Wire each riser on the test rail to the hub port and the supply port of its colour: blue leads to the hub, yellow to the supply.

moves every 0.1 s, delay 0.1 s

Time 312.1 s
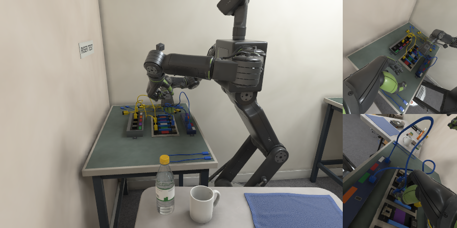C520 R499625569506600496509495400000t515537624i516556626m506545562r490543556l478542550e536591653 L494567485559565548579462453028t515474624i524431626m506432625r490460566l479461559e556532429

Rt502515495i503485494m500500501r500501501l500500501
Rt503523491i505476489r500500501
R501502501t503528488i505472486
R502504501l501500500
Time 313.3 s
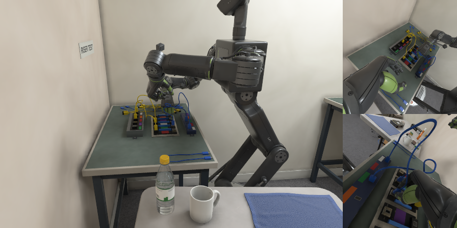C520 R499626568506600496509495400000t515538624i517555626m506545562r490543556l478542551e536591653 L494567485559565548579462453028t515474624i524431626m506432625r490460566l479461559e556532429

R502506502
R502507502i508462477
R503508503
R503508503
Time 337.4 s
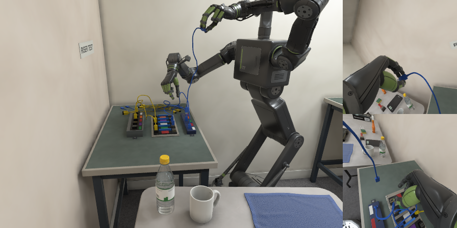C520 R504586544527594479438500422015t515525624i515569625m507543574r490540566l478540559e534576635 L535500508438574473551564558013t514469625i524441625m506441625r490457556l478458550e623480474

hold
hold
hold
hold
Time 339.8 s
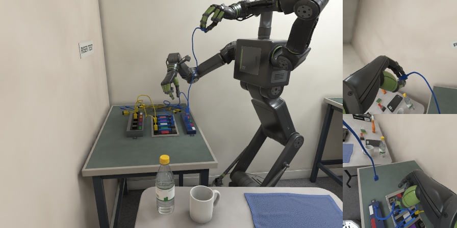C520 R504586544527594479438500422015t515525624i515569625m507543574r490540566l478540559e534576635 L535500508438574473551564558013t515469625i524441625m506441625r490457556l478458550e623480474

hold
hold
hold
hold
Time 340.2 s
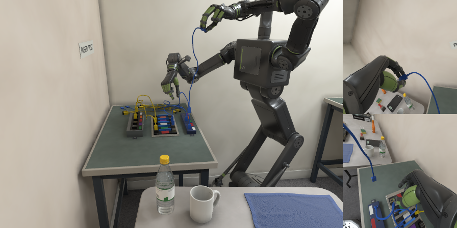C520 R504586544527594479438500422015t515525624i515569625m507543574r490540566l478540559e534576635 L535500508438574473551564558013t515469625i524441625m506441625r490457556l478458550e623481474

Lt501487496
hold
hold
hold
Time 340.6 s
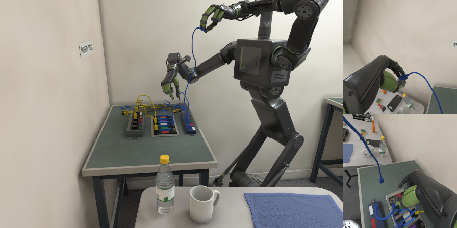C520 R504586544527594479438500422015t515525624i515569625m507543574r490540566l478540559e534576635 L535500508438574473551564558013t515469625i524441625m506441625r490457556l478458550e623481474

hold
hold
hold
hold
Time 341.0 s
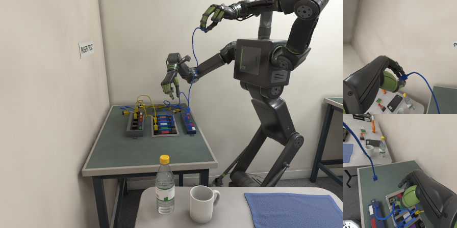C520 R504586544527594479438500422015t515525624i515569625m507543574r490540566l478540559e534576635 L535500508438574473551564558013t515469625i524441625m506441625r490457556l478458550e623481474

hold
hold
hold
hold
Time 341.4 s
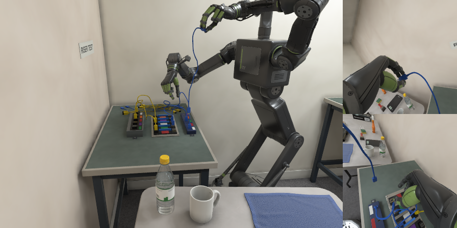C520 R504586544527594479438500422015t515525624i515569625m507543574r490540566l478540559e534576635 L535500508438574473551564558013t515469625i524441625m506441625r490457556l478458550e623481474

hold
hold
hold
hold
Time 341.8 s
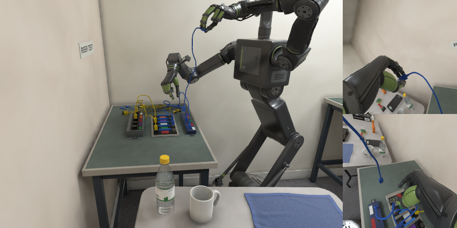C520 R504586544527594479438500422015t515525624i515569625m507543574r490540566l478540559e534576635 L535500508438574473551564558013t515469625i524441625m506441625r490457556l478458550e623481474

hold
hold
hold
hold
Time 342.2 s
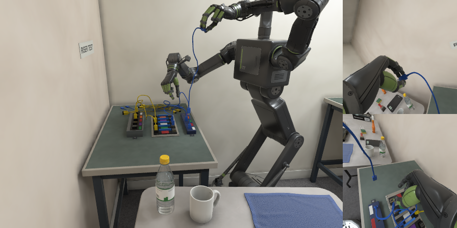C520 R504586544527594479438500422015t515525624i515569625m507543574r490540566l478540559e534576635 L535500508438574473551564558013t515469625i524441625m506441625r490457556l478458550e623480474

hold
hold
hold
hold
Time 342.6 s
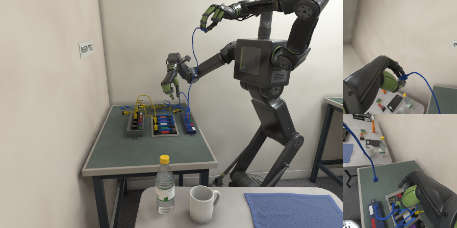C520 R504586544527594479438500422015t515525624i515569625m507543574r490540566l478540559e534576635 L535500508438574473551564558013t515469625i524441625m506441625r490457556l478458550e623481474

hold
hold
hold
hold
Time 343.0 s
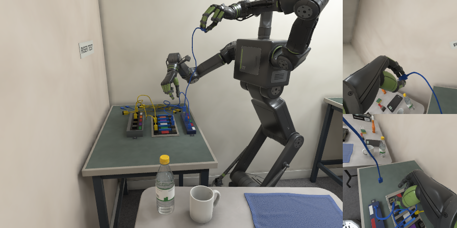C520 R504586544527594479438500422015t515525624i515569625m507543574r490540566l478540559e534576635 L535500508438574473551564558013t515469625i524441625m506441625r490457556l478458550e623481474

hold
hold
hold
hold
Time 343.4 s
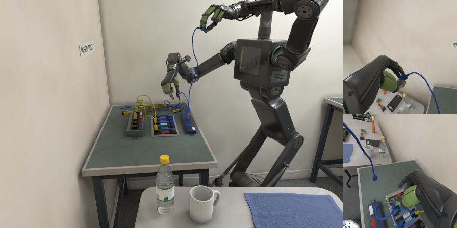C520 R504586544527594479438500422015t515525624i515569625m507543574r490540566l478540559e534576635 L535500508438574473551564558013t515469625i524441625m506441625r490457556l478458550e623481474

hold
hold
Lt500487496
hold
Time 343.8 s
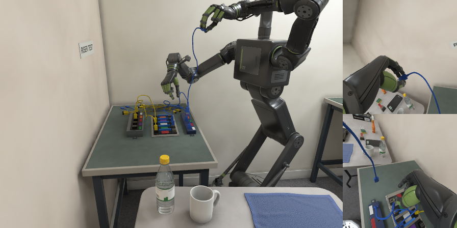C520 R504586544527594479438500422015t515525624i515569625m507543574r490540566l478540559e534576635 L535500508438574473551564558013t515469625i524441625m506441625r490457556l478458550e623481474

hold
hold
hold
hold
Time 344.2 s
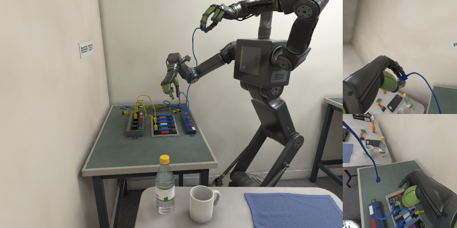C520 R504586544527594479438500422015t515525624i515569625m507543574r490540566l478540559e534576635 L535500508438574473551564558013t514469624i524441625m506441625r490457556l478458550e623481474

hold
hold
hold
hold
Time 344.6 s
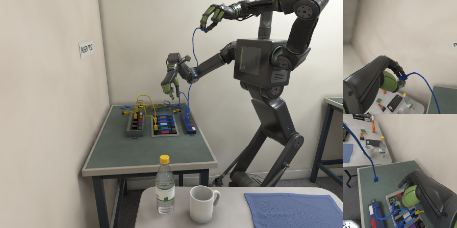C520 R504586544527594479438500422015t515525624i515569625m507543574r490540566l478540559e534576635 L535500508438574473551564558013t514469624i524441625m506441625r490457556l478458550e623481474

hold
hold
hold
hold
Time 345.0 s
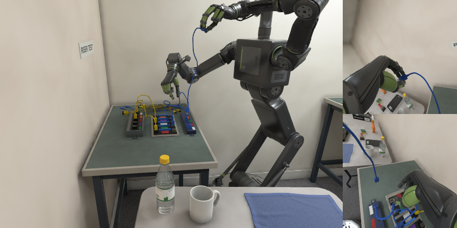C520 R504586544527594479438500422015t515525624i515569625m507543574r490540566l478540559e534576635 L535500508438574473551564558013t514469624i524441625m506441625r490457556l478458550e623481474

hold
hold
hold
hold
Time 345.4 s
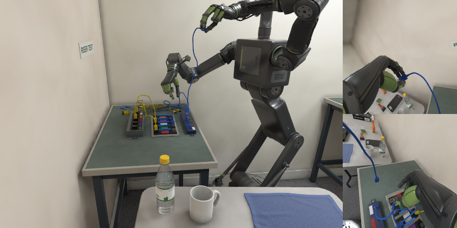C520 R504586544527594479438500422015t515525624i515569625m507543574r490540566l478540559e534576635 L535500508438574473551564558013t514469624i524441625m506441625r490457556l478458550e623481474

hold
Lt502487496
hold
hold
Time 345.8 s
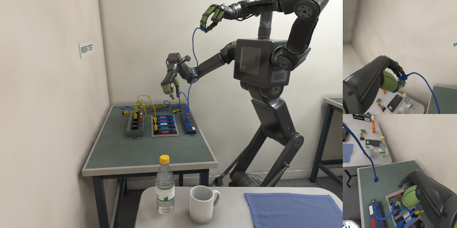C520 R504586544527594479438500422015t515525624i515569625m507543574r490540566l478540559e534576635 L535500508438574473551564558013t514469624i524441625m506441625r490457556l478458550e623481474

hold
hold
hold
hold
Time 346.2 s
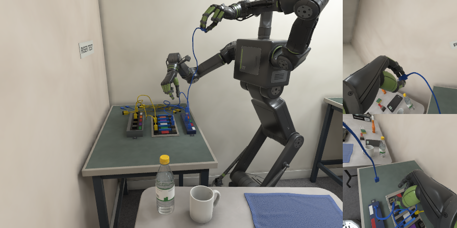C520 R504586544527594479438500422015t515525624i515569625m507543574r490540566l478540559e534576635 L535500508438574473551564558013t514469624i524441625m506441625r490457556l478458550e623481474

hold
hold
hold
hold
hold
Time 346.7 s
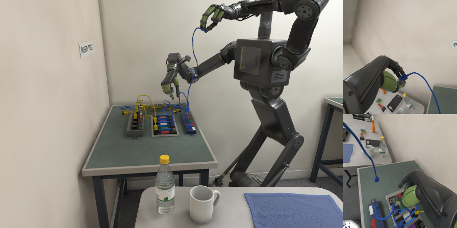C520 R504586544527594479438500422015t515525624i515569625m507543574r490540566l478540559e534576635 L535500508438574473551564558013t514469624i524441625m506441625r490457556l478458550e623481474

hold
hold
hold
hold
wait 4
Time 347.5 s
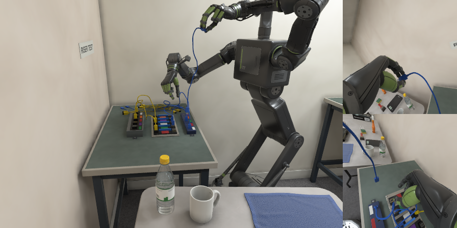C520 R504586544527594479438500422015t515525624i515569625m507543574r490540566l478540559e534576635 L535500508438574473551564558013t514469624i524441625m506441625r490457556l478458550e623481474

hold
hold
R496495510502493500500
R490492517504486501500
R483493515504479501500
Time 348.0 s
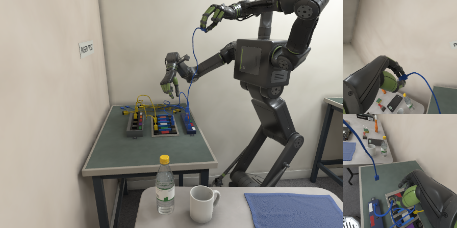C520 R501585548528595485446503416015t515525624i515569625m507543574r490540566l478540559e532573636 L535500508438574473551564558013t514469624i524441625m506441625r490457556l478458550e623480474

R480499505504474500500
R490506485502472500500
R504512467500471501500
R515514461498471501500
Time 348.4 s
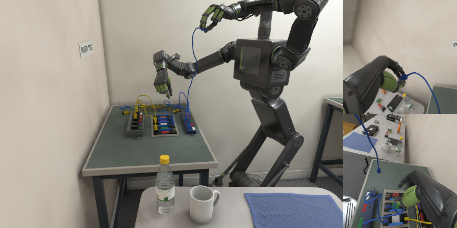C520 R497588543532595501483506402015t515525624i515569625m507543574r490540566l478540559e529565622 L534500508439574473551564557013t514469624i524441625m506441625r490457556l478458550e623480474

R519512465496473501500 L503498500
R518509474495478501500
R515506481496484501500
R511504487497490500500
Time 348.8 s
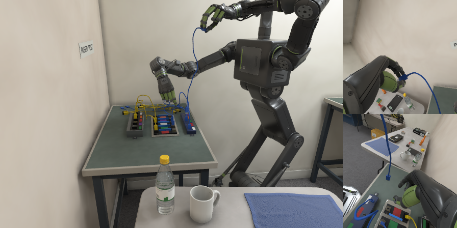C520 R504592531530595507517502401015t515525624i515569625m507543574r490540566l478540559e531562607 L535500508438574473551564558013t514469624i524441625m506441625r490457556l478458550e623480474

R509503491498495500500
R506501496
R503500499
hold
